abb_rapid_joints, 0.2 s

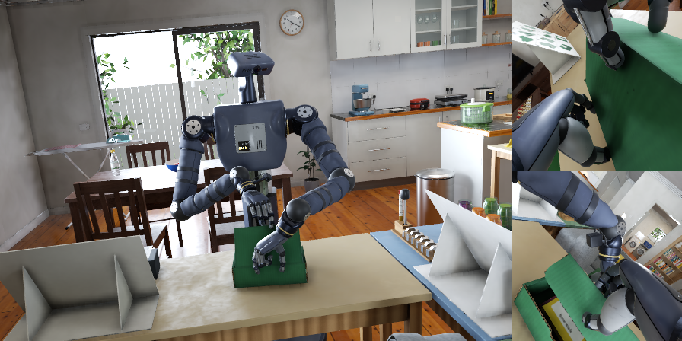R joints 21 15 -55 124 -4 -74 35, 444 52 168, 29 16 -94, 83 45 33, 29, tips 15 16 124, 15 77 125, 6 43 73, -10 41 65, -21 39 59. L joints 48 21 -55 70 79 -69 -58, 556 50 62, 0 0 -100, -2 100 0, 41, tips 15 -9 124, 15 -85 125, 6 -43 74, -10 -40 66, -22 -39 59. Torso joints 751. Base. Camera 1801 112 659, -98 -6 -21, -4 99 -9
T_ROB_R: MoveAbsJ [21.3,14.9,-55.2,123.6,-3.7,-74.2,35.2], vmax, fine, tool0;
T_ROB_R: g_MoveTo 28.9;
T_ROB_R: Set_thumb [15.3,16.0,124.2];
T_ROB_R: Set_index [14.9,76.6,125.5];
T_ROB_R: Set_middle [6.0,43.1,72.8];
T_ROB_R: Set_ring [-9.6,40.7,64.8];
T_ROB_R: Set_little [-21.4,39.2,59.1];
T_ROB_L: MoveAbsJ [48.0,20.9,-55.0,69.8,79.0,-68.5,-58.3], vmax, fine, tool0;
T_ROB_L: g_MoveTo 40.7;
T_ROB_L: Set_thumb [15.0,-8.7,124.3];
T_ROB_L: Set_index [15.2,-85.4,125.2];
T_ROB_L: Set_middle [6.0,-43.4,74.3];
T_ROB_L: Set_ring [-9.5,-40.2,66.1];
T_ROB_L: Set_little [-21.5,-39.2,59.4];
Set_torso [751.4];
Set_base [0.0,0.0,0.0];

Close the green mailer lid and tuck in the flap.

T_ROB_R: MoveAbsJ [17.4,17.1,-56.2,122.9,-10.0,-65.7,37.5], vmax, fine, tool0;
T_ROB_R: g_MoveTo 28.0;
T_ROB_R: Set_thumb [15.4,16.3,124.2];
T_ROB_R: Set_index [15.0,75.1,125.3];
T_ROB_R: Set_middle [6.0,43.1,72.9];
T_ROB_R: Set_little [-21.2,39.3,59.3];
T_ROB_L: MoveAbsJ [48.0,20.8,-54.9,69.6,79.1,-68.5,-58.6], vmax, fine, tool0;
T_ROB_L: g_MoveTo 40.9;
T_ROB_L: Set_thumb [15.0,-8.5,124.3];
T_ROB_L: Set_index [15.3,-85.5,125.2];
T_ROB_L: Set_middle [6.0,-43.4,74.4];
T_ROB_L: Set_ring [-9.5,-40.3,65.8];
T_ROB_L: Set_little [-21.3,-39.3,59.2];
